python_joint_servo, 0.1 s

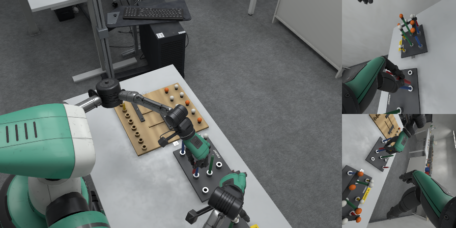R joints -1 114 39 103 121 -64 -57, 540 -309 329, 46 -27 -84, 31 94 -14, 96, tips 15 -12 123, 21 106 124, 4 106 125, -13 107 122, -28 104 102. L joints 97 24 -71 92 82 -69 3, 540 -67 157, -1 1 -100, -44 90 1, 1, tips 15 -37 124, 23 -49 125, 6 -57 126, -10 -42 56, -22 -42 51. Torso joints 151. Base. Camera 180 -571 1211, 29 56 -78, 89 -45 1
right.servo_j([-0.024, 1.989, 0.686, 1.794, 2.114, -1.111, -0.993])
right.gripper.move(0.096)
right.move_thumb(0.015, -0.012, 0.123)
right.move_index(0.021, 0.106, 0.124)
right.move_middle(0.004, 0.106, 0.125)
right.move_ring(-0.013, 0.107, 0.122)
right.move_little(-0.028, 0.104, 0.102)
left.servo_j([1.690, 0.411, -1.248, 1.612, 1.434, -1.209, 0.053])
left.gripper.move(0.001)
left.move_thumb(0.015, -0.037, 0.124)
left.move_index(0.023, -0.049, 0.125)
left.move_middle(0.006, -0.057, 0.126)
left.move_ring(-0.010, -0.042, 0.056)
left.move_little(-0.022, -0.042, 0.051)
torso.move(0.151)
base.move(0.000, 0.000, 0.000)

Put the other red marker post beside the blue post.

right.servo_j([-0.026, 1.988, 0.685, 1.795, 2.114, -1.109, -0.993])
left.servo_j([1.705, 0.272, -1.302, 1.468, 1.364, -1.149, 0.117])
left.gripper.move(0.000)
left.move_thumb(0.016, -0.047, 0.121)
left.move_index(0.022, -0.047, 0.124)
left.move_middle(0.006, -0.049, 0.123)
left.move_little(-0.021, -0.042, 0.051)
